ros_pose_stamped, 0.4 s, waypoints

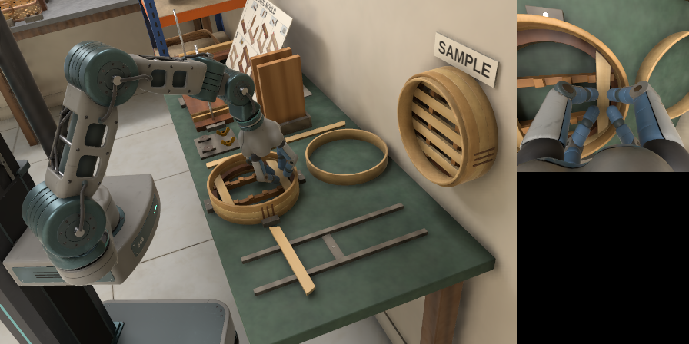R 476 188 46, 24 11 -96, 92 -35 19, 26, tips 0 -23 156, 22 0 156, 0 22 156, -22 0 156. Base. Camera 624 -701 720, -17 79 -59, 98 11 -15
pose: {position: {x: 0.4765, y: 0.1876, z: 0.0456}, orientation: {x: 0.811, y: 0.569, z: 0.131, w: 0.026}}
gripper: {position: 0.0260}
thumb: {thumb_x: 0.0000, thumb_y: -0.0228, thumb_z: 0.1559}
index: {index_x: 0.0224, index_y: 0.0000, index_z: 0.1555}
middle: {middle_x: 0.0000, middle_y: 0.0222, middle_z: 0.1558}
ring: {ring_x: -0.0218, ring_y: 0.0000, ring_z: 0.1557}
base: {forward: 0.0000, left: 0.0000, turn_left: 0.000}

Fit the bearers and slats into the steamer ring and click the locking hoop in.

pose: {position: {x: 0.4766, y: 0.1876, z: 0.0453}, orientation: {x: 0.811, y: 0.569, z: 0.131, w: 0.025}}
gripper: {position: 0.0416}
thumb: {thumb_x: 0.0000, thumb_y: -0.0304, thumb_z: 0.1575}
index: {index_x: 0.0304, index_y: 0.0000, index_z: 0.1574}
middle: {middle_x: 0.0000, middle_y: 0.0306, middle_z: 0.1576}
ring: {ring_x: -0.0304, ring_y: 0.0000, ring_z: 0.1577}
